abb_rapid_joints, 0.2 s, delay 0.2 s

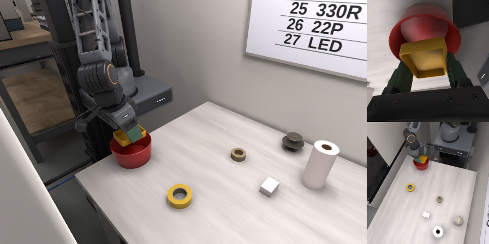R joints 32 16 127 18 46 -131, 362 -140 98, 2 26 -97, -100 9 1, 59. Torso joints 392. Camera 861 -391 483, -60 57 -56, 70 71 -3
MoveAbsJ [32.2,15.9,126.8,18.3,46.1,-130.9], vmax, fine, tool0;
g_MoveTo 59.4;
Set_torso [392.2];

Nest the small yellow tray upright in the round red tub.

MoveAbsJ [32.3,19.2,127.0,19.5,42.8,-132.6], vmax, fine, tool0;
g_MoveTo 56.0;
